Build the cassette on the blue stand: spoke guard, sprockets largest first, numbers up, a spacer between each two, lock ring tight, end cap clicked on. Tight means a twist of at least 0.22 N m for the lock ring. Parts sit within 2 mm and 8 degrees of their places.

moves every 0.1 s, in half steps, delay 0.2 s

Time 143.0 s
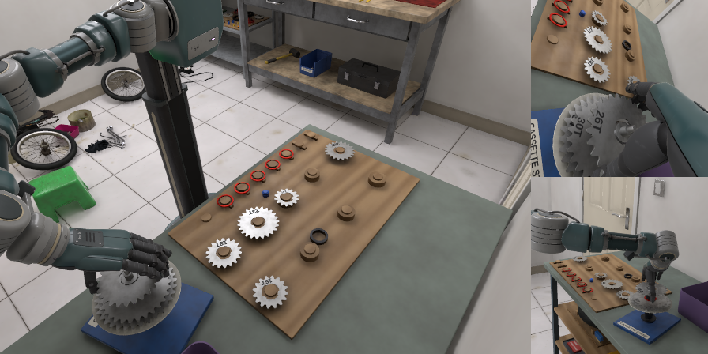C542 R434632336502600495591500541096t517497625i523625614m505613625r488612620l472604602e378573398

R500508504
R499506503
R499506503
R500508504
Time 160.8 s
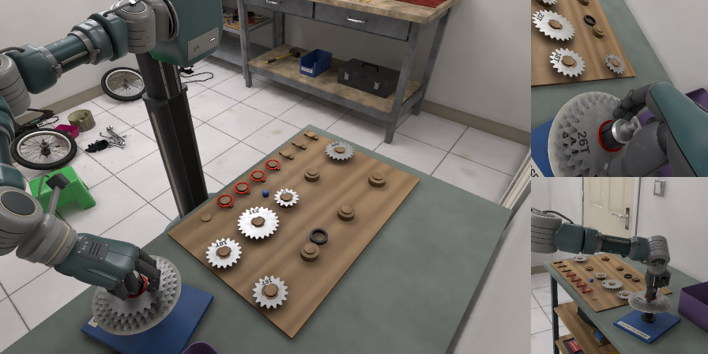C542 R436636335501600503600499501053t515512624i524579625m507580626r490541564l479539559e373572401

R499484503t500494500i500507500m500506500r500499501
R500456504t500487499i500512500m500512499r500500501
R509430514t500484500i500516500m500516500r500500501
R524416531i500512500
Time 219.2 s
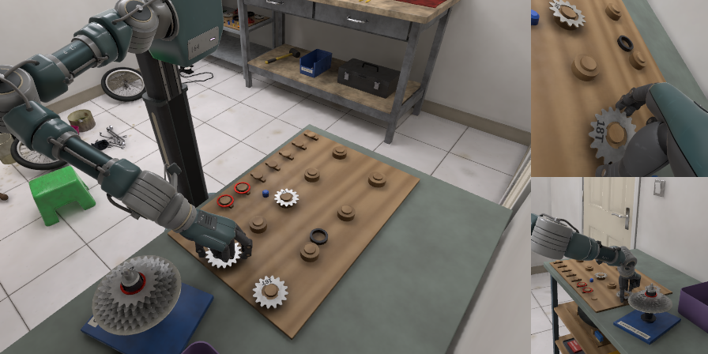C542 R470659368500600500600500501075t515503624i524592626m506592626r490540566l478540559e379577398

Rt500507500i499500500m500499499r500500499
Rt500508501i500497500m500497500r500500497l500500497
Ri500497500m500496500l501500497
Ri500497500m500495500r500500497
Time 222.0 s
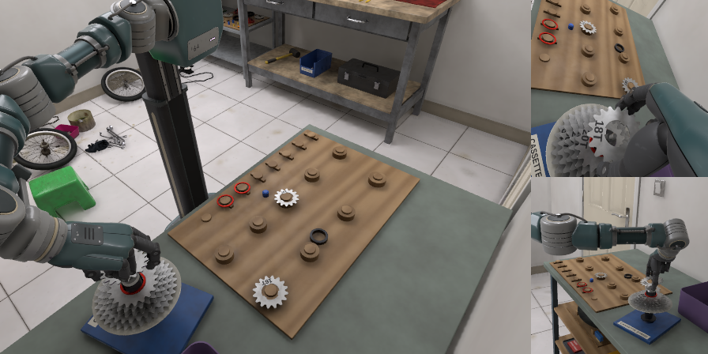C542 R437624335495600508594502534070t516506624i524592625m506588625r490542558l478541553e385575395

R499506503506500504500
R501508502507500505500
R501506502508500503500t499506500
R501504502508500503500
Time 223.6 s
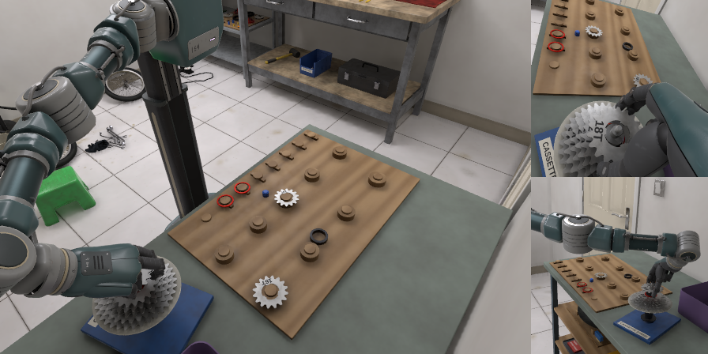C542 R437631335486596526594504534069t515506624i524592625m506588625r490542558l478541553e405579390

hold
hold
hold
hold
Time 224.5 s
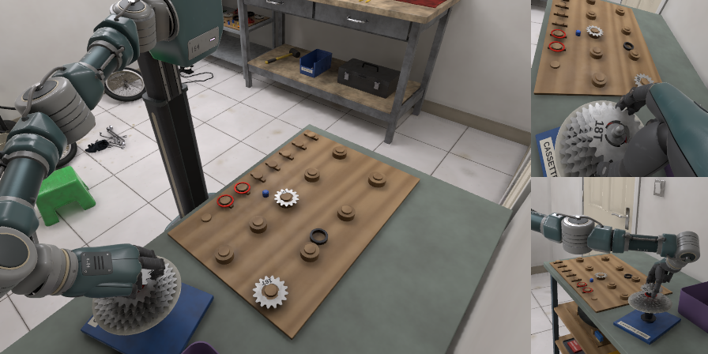C542 R436631335486596526594504534069t515506624i524592625m506588625r490542558l478541553e404579390

Rt499506500
R499498507
R499502507
R500504509500502500500
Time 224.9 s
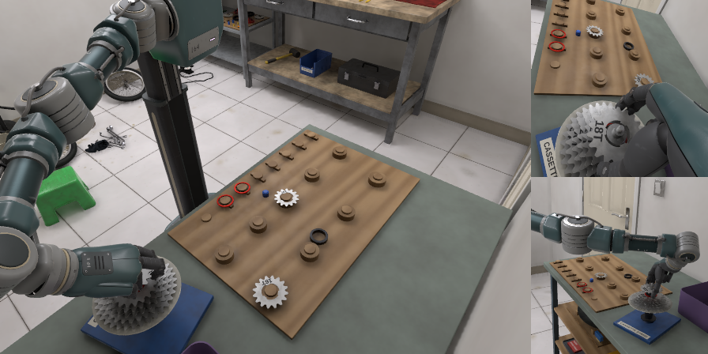C542 R436631335486596526594504534069t515506624i524592625m506588625r490542558l478541553e404580390

R502504508
R499502507
Rt502506500
R499500507
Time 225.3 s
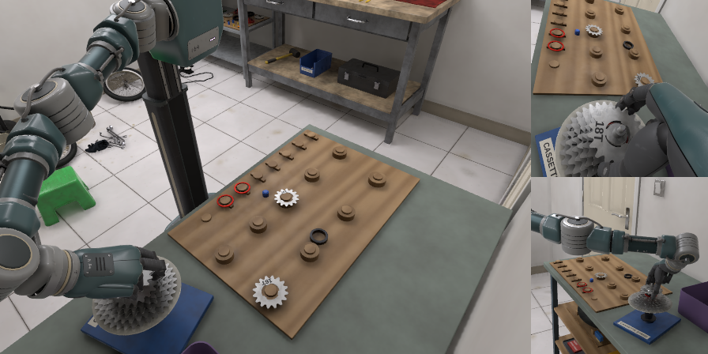C542 R436632335486596526594504533069t514506624i524592625m506588625r490542558l478541553e404580390

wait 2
Rt500503500i500497500
Rt500501500i500499500m500500501
Rt500499500i500501500m500501500
Rt500499500i500502500m500502500
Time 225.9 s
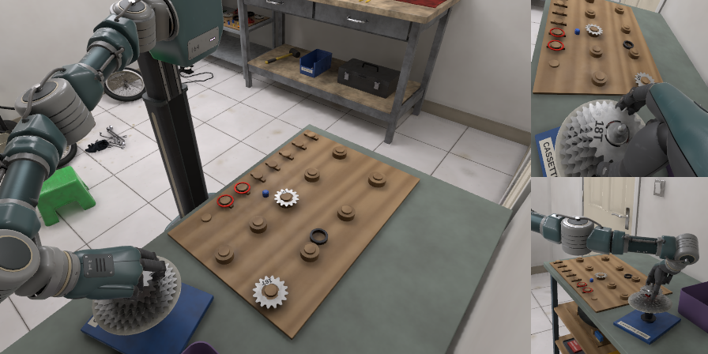C542 R436632335486596526594504533069t515506624i524592625m506588625r490542558l478541553e404580390

Rt500498500i500502500m500503499
Rt500497500i500503500m500504500
Rt500492500i500506500m500508500r500500502l500500502
Rt500494500i500504500m500506500r500499505l500500503
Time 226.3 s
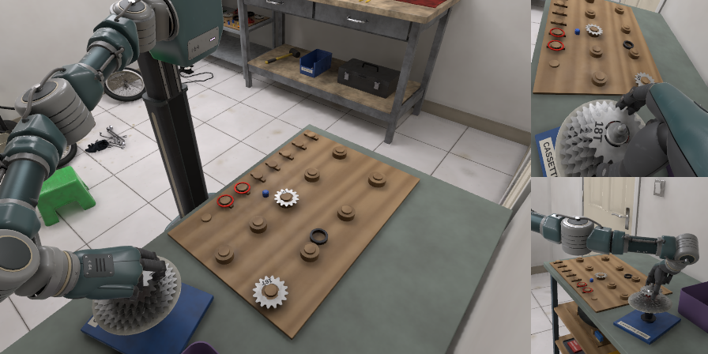C542 R436632335486596526594504533073t515504624i524594625m506590625r490542558l478541553e404580390

Ri499500500r500500504l501498505
Ri500498500m500501500r500500502l501498503
Rr500500502l501499503
Rl500500502
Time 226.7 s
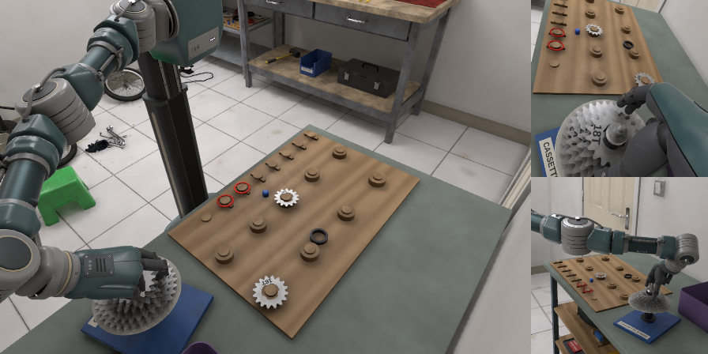C542 R436632335486596526594504533086t515497624i524598625m507597625r490541562l478540556e404580390

Rr500500502
Rr500499501
Rr500499501
R500484509t500506500i500495500m500494500r500499501
R501458511t500512500i500489500m500489500
R506440522t500513500i500488500m500488500
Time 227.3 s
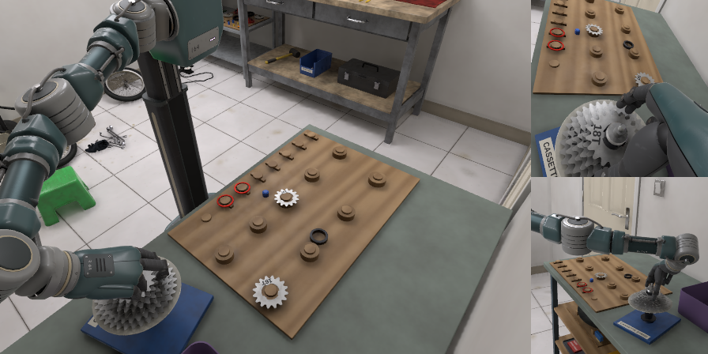C542 R436632335486596526594504533086t515497624i524597625m507597625r490541565l478539559e404580390

R515442541497500499500t500505500i500498500m500498500
R521452559496498497500t501516499i499493500m500492499r500500498l501500498
R529468575495498498500t500501500i500499500m500499500r500500501l501500500
R541488591494500496500t501513499i500491499m500492499r500500499l500500499
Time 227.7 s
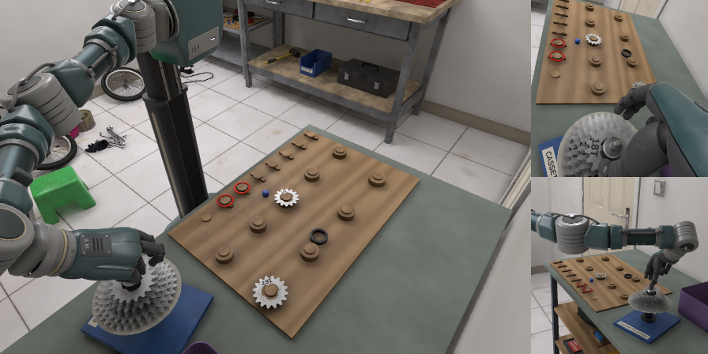C542 R438624337486596526594504533063t515508624i524586625m506586625r490540566l478539559e396577392

R547506604493500495500t500498500i500499500m500499500r500500501l500500501
R549518607493500495500t500495500i500501500m500500501
R548530605493500495500
R548542601492500493500
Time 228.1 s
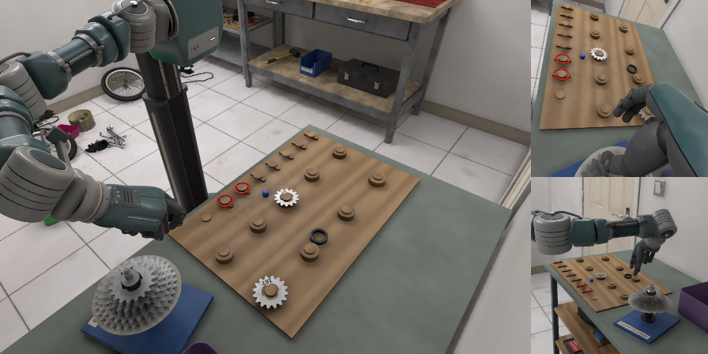C542 R445619353488597521594504534048t516518624i524580625m506581624r490540565l479539559e379573398

R547548597490500494500
R545552598490500494500
R545552598490500494500
R544552596490500494500
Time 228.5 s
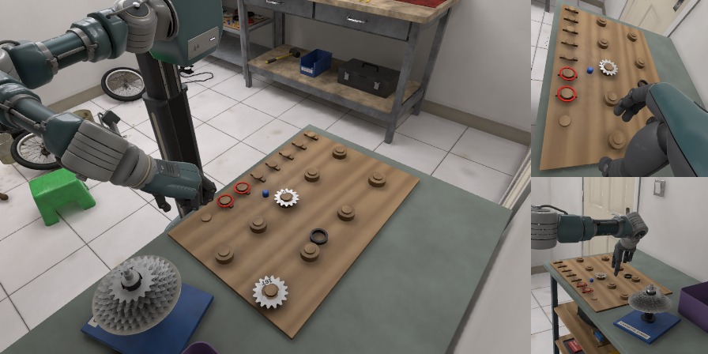C542 R456628376492599514594503534057t515511624i524583625m507583626r490540566l479539559e371569402

R546552596490498494500
R547552597490498494500
R544552596491500495500
R543552595491500495500
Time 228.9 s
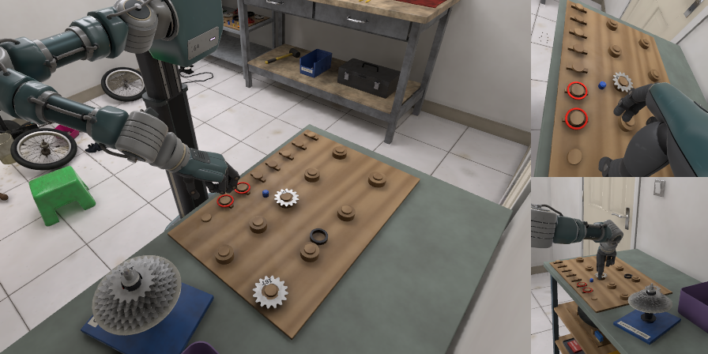C542 R466639396496600507594501535057t515511624i524583625m507583626r490540566l479539559e371569403

R540546587494500496500
R535536572494500496500
R522524547
R509510523
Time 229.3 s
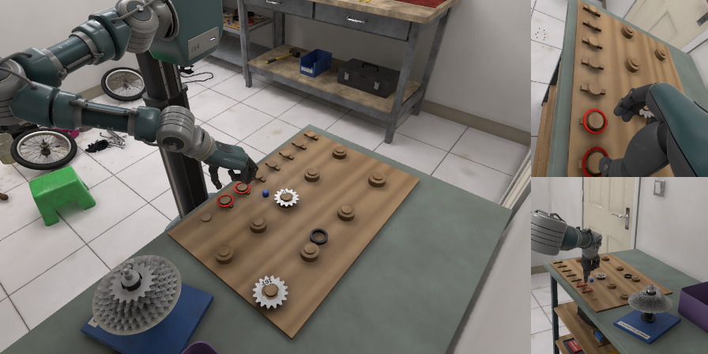C542 R475649415499600502593500535057t515511624i524583625m507583626r490540566l479539559e377575399

hold
hold
hold
hold
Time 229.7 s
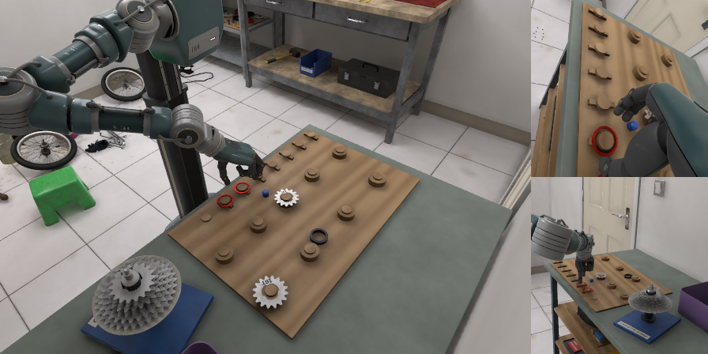C542 R478652421500600500594500535057t515511624i524583625m507583626r490540566l479539559e380578398

hold
R500500500
R501502497
hold
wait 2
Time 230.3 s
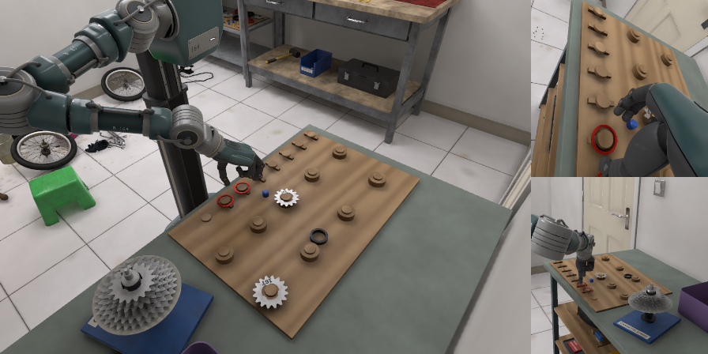C542 R478652420500600500594500535057t515511624i524583625m507583626r490540566l479539559e380578398

R498516505
R498532505
R500536504
R499528503499498498500
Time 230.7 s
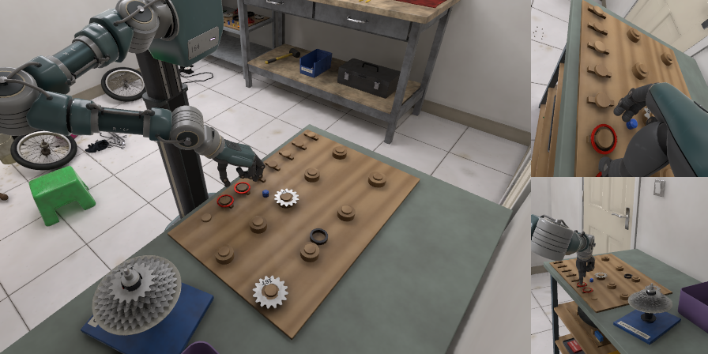C542 R478654421500600500594500535057t515511624i524583625m507583626r490540566l479539559e380579398

R499516503
hold
hold
hold
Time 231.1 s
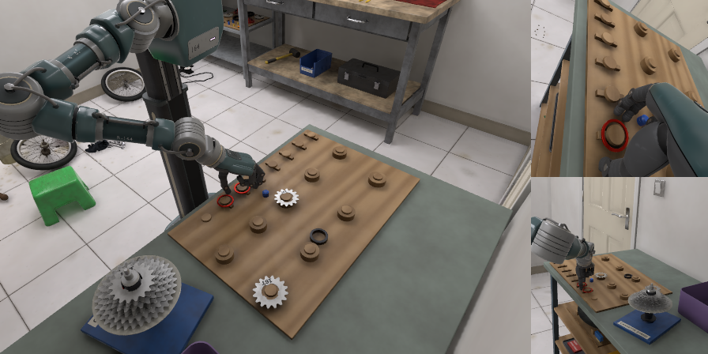C542 R478660421501600500593499536057t515511624i524583625m507583626r490540566l479539559e381581397

hold
Rt500504500i500497500m500497499
Rt500509500i500491500m500491499
Rt500512500i500488500m500488500
Rt500503500i500499500m500499500
Rt500507499i500498499m500498499r500500498l500500499
Rt501512498i499496499m500496498r500500497l500500497
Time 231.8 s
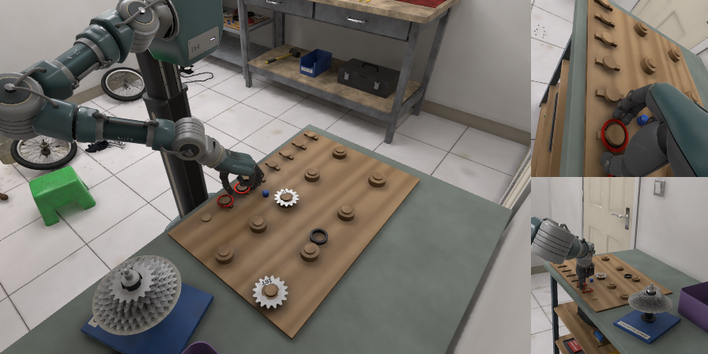C542 R478660421501600500593499536042t515518624i524575625m506575625r490540566l479539559e381581397

R500500504t501514498i499493499m500493499l501500497
Ri499493499r500500497
Ri500492499m500493499r500500497l501501498
Rt500512497l501500498
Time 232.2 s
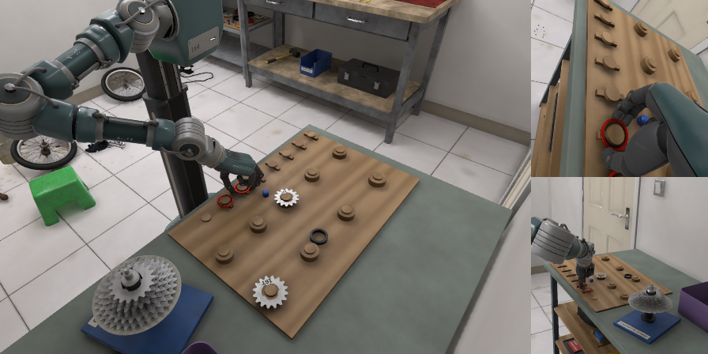C542 R478660421501600500593499536038t515522624i523575625m507574624r490540564l478539557e381581397

Rr500500497l500500498
R499496503l500500498
R497478499
R494456492500502500500i499494499r500501498l500501498
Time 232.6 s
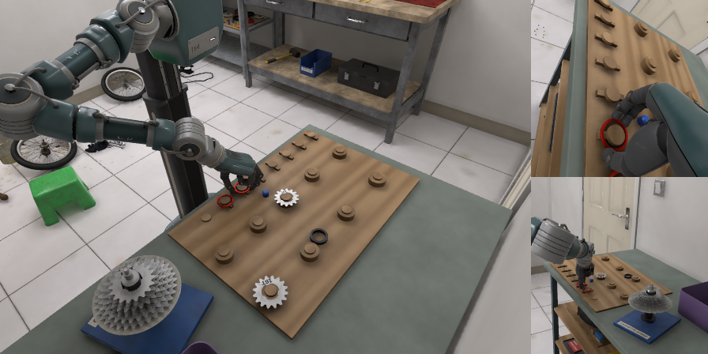C542 R478660421501600500593499536037t515522624i524574625m507573625r490540561l479540555e381581397

R483442468498504501500
R471440445500506500500
R463444427500508500500t502513497r500501499l500501499
R459448420500510500500
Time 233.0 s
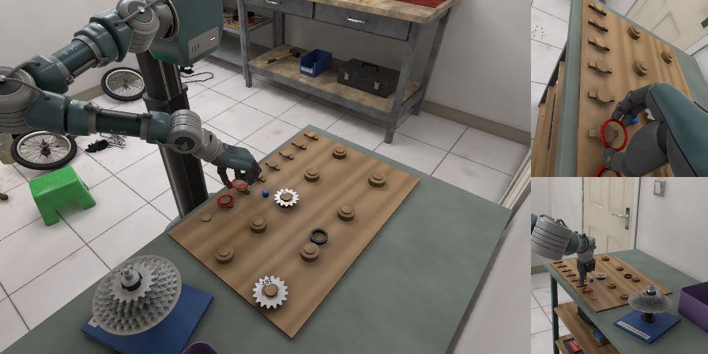C542 R476653418500600500594500535037t515522624i524574625m507573625r490541558l478541552e378577398

R458452418500512500500
R458454418500512500500t501513498i499493499r500501499
R458454418500510500500
R458452416500510500500
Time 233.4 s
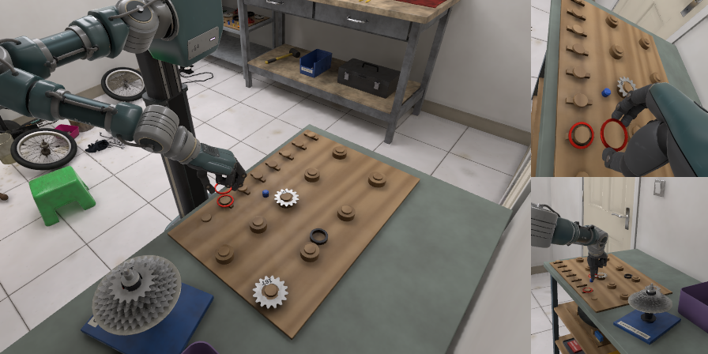C542 R468642401500600500596500528037t516522624i524574625m507573625r490542557l478542551e369567404

R458452416500512500500
R458454416500512500500
R458454418500512500500
R458454416500512500500
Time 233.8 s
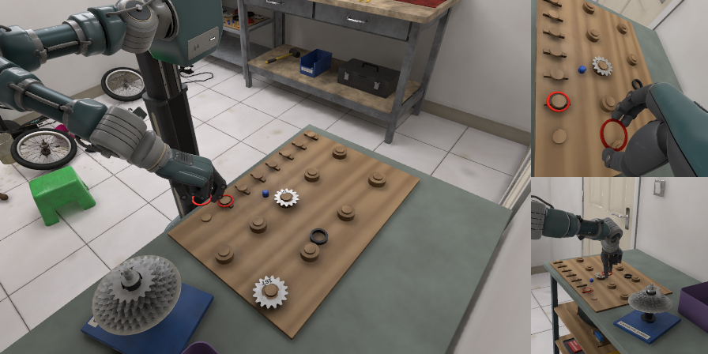C542 R459632382500600500598500520037t516522624i524574625m507573625r490542556l478542551e364562408

R458458416499512503500
R457462414498512501500
R456470412500510500500
R455478411500510500500
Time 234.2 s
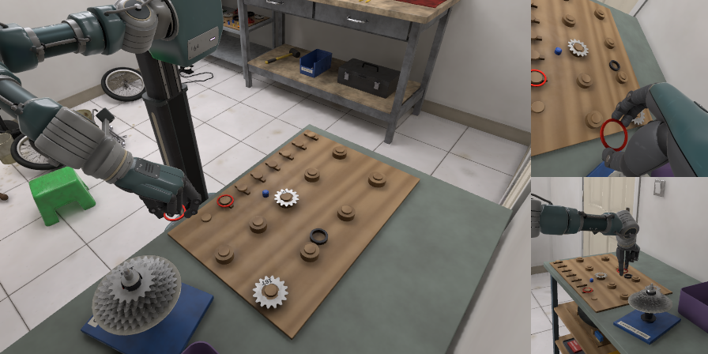C542 R450623364500600500599500511037t516522624i524574625m507573625r490542556l478542551e364561409

R456492412500510500500
R458504418498508501500
R471518439498506501500
R484528466
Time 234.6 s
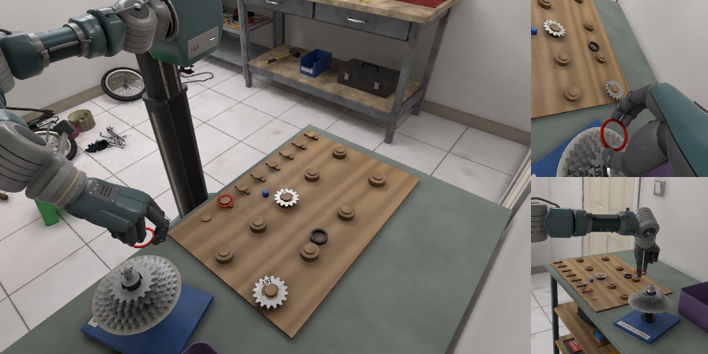C542 R441619345500600500600500504037t516522624i524574625m507573625r490542556l478542551e367565405

R492520488
R496506500
hold
hold
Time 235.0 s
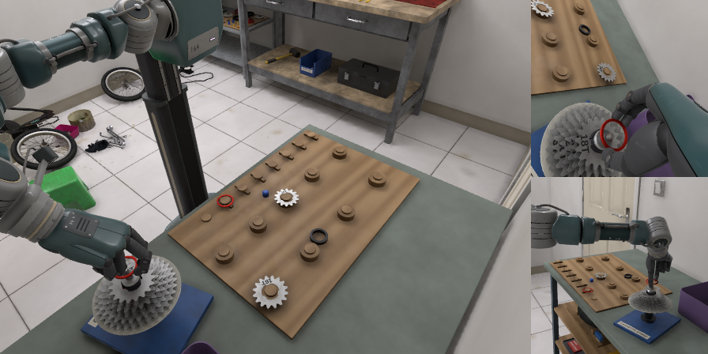C542 R436623335500600500600500501037t516522624i524574625m507573625r490542556l478542551e371568402

hold
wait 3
R500496504
hold
hold
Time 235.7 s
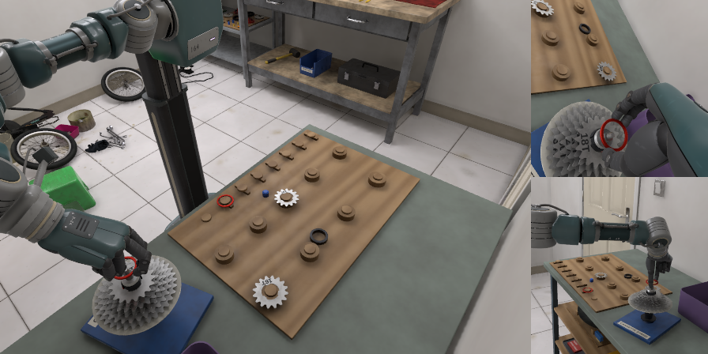C542 R436623335500600500600500501037t516522624i524574625m507573625r490542556l478542551e371568402

hold
R501506502
R501514502
R502520504
R502518504
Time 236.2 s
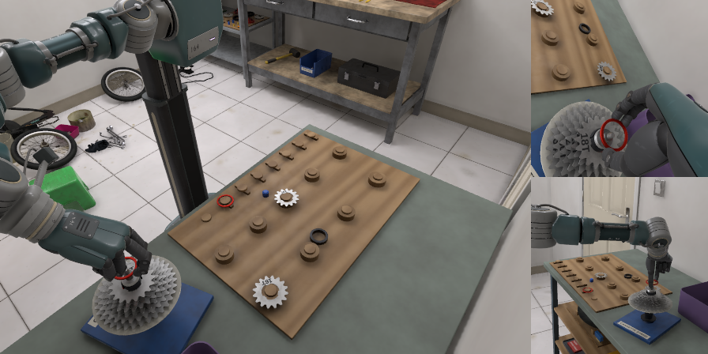C542 R436624335500600500600500501037t516522624i524574625m507573625r490542556l478542551e371568402

R500516504
R499516503
hold
hold
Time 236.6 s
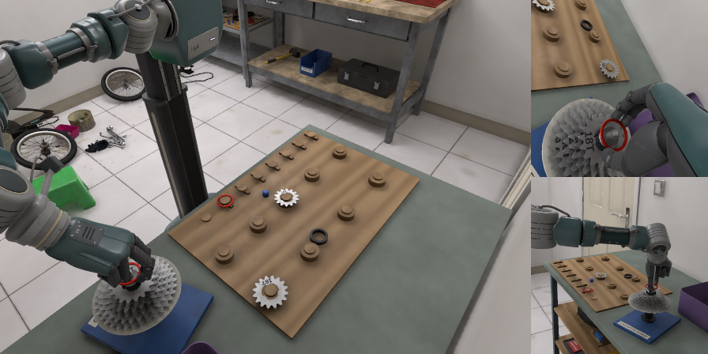C542 R436628335500600500600500501037t516522624i524574625m507573625r490542556l478542551e372569402

R500498504
R500498504
hold
R500502504
R500506504
R500508504
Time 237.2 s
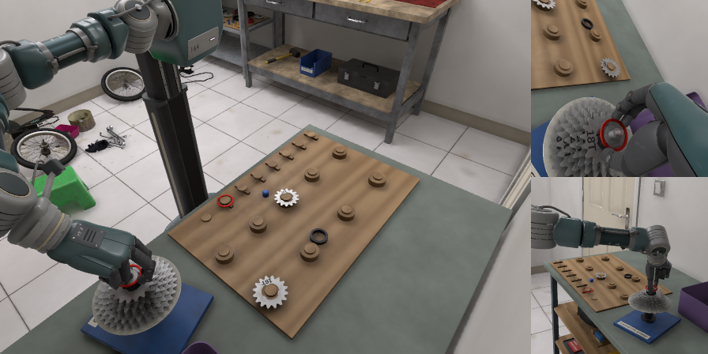C542 R436629335500600500600500501037t516522624i524574625m507573625r490542556l478542551e372569402

R499508503
R499508503
R500508504
R500504504
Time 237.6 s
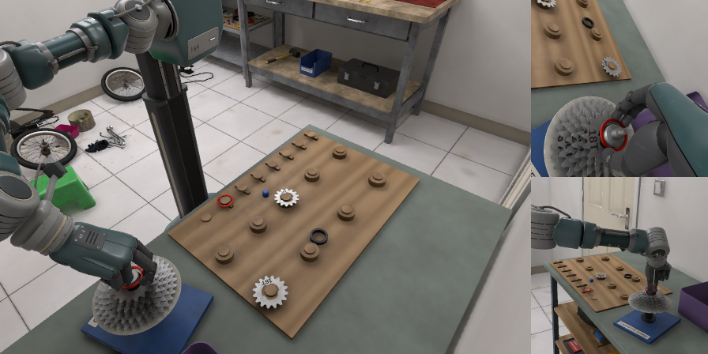C542 R437631335500600500600500501037t516522624i524574625m507573625r490542556l478542551e372569402

hold
hold
hold
hold
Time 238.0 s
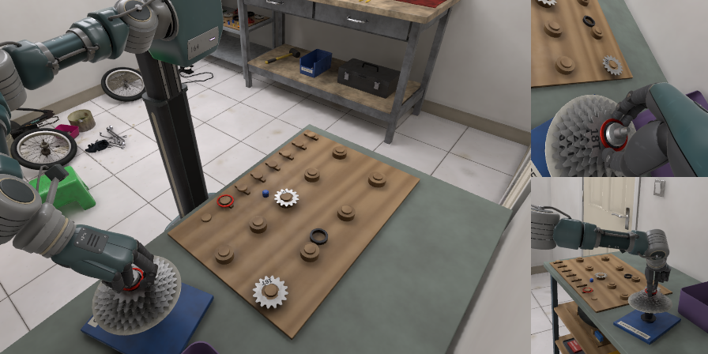C542 R436632335500600500600500501037t516522624i524574625m507573625r490542556l478542551e372569402

hold
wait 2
Rt500509499i500496500m500496499
Rt500502500i500499500m500499500
Rt500499500i500501500m500501500
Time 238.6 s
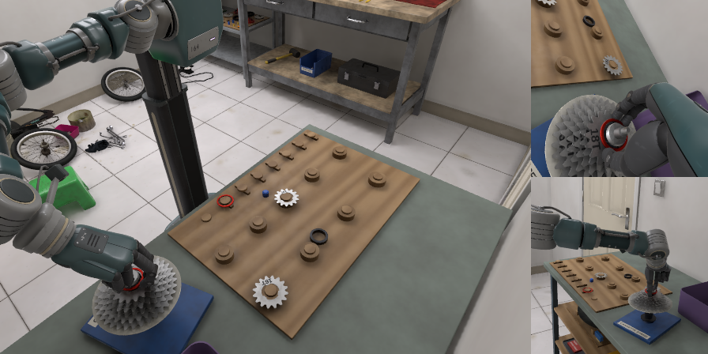C542 R436632335500600500600500501037t516522624i524574625m507573625r490542556l478542551e372569402

Rt500499500i500501500m500501500
Rt500498500i500502500m500502500
Rt500497500i500503500m500503500
Rt500494500i500505500m500504500r500499502l500499501
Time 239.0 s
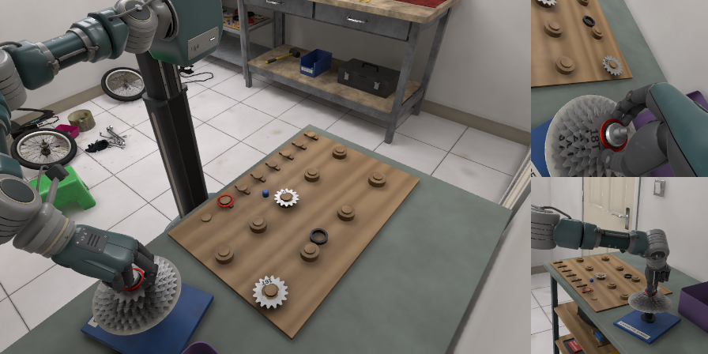C542 R437632335500600500600500501040t516520624i524575625m507574625r490542556l478542551e372569402

Rt500493500i500503500r500497503l500499504
Rt500494500r500499506l500499503
Rt499495500r500499504l501499505
Rr500500503
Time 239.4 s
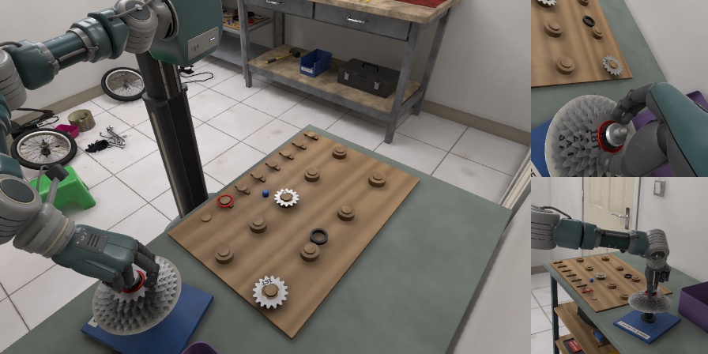C542 R437632335500600500600500501049t515516624i524579625m507578625r490541558l478541553e372569402

Rr500500502l501499504
Rt500500499r500500502
Rt500502500r500500502
Rt500503500r500500502l500500501
